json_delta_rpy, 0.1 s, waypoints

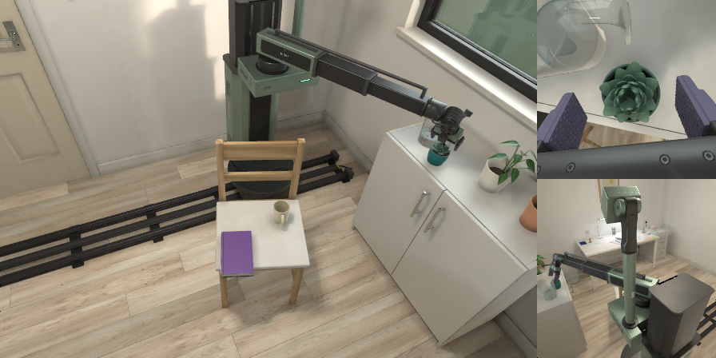R 746 490 926, -17 47 -87, 94 35 0, 94. Base. Camera 1476 -707 1870, -61 31 -73, 40 91 6

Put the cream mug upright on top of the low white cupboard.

{"arm": {"position": {"x": 0.0, "y": -0.1, "z": 0.2}, "rotation": {"roll": 0.4, "pitch": 0.1, "yaw": 0.0}}, "base": {"forward": 0.0, "left": -10.7, "turn_left": 0.0}}
